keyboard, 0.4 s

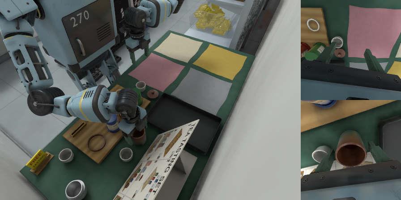R -83 672 352, 7 100 -5, 61 -1 80, 87. L -75 565 721, 1 100 0, 73 -1 68, 75. Base. Camera 729, -3 78 62, 100 4 0

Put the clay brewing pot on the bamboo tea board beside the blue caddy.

R> d1 f13
